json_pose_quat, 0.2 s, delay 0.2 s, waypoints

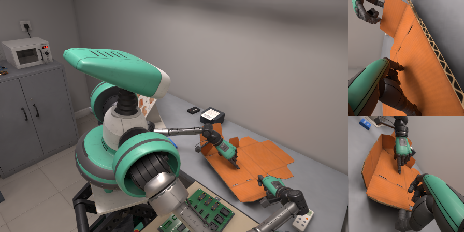R 533 -263 61, 16 29 -94, 27 91 33, 28, tips 18 17 106, 16 77 108, 6 44 74, -10 41 66, -22 39 60. L 563 -12 12, 52 10 -85, -20 98 -1, 73, tips 15 14 122, 16 -104 124, 6 -44 74, -10 -40 66, -22 -39 59. Base. Camera -129 -663 843, 39 75 -54, 90 -44 5
{"right": {"position": [0.533, -0.263, 0.061], "rotation": [0.056, 0.146, 0.975, 0.160], "gripper": 0.028, "thumb": [0.018, 0.017, 0.106], "index": [0.016, 0.077, 0.108], "middle": [0.006, 0.044, 0.074], "ring": [-0.010, 0.041, 0.066], "little": [-0.022, 0.039, 0.060]}, "left": {"position": [0.563, -0.012, 0.012], "rotation": [0.273, -0.100, 0.956, 0.023], "gripper": 0.073, "thumb": [0.015, 0.014, 0.122], "index": [0.016, -0.104, 0.124], "middle": [0.006, -0.044, 0.074], "ring": [-0.010, -0.040, 0.066], "little": [-0.022, -0.039, 0.059]}, "base": [0.000, 0.000, 0.000]}

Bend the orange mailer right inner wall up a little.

{"right": {"position": [0.542, -0.290, 0.051], "rotation": [0.055, 0.152, 0.973, 0.162], "gripper": 0.027, "thumb": [0.019, 0.020, 0.105], "little": [-0.021, 0.039, 0.061]}, "left": {"position": [0.561, -0.012, -0.004], "rotation": [0.261, -0.102, 0.960, 0.027], "gripper": 0.058, "thumb": [0.031, 0.002, 0.125], "index": [0.021, -0.106, 0.124], "middle": [0.006, -0.044, 0.073], "little": [-0.021, -0.039, 0.060]}, "base": [0.000, 0.000, 0.002]}
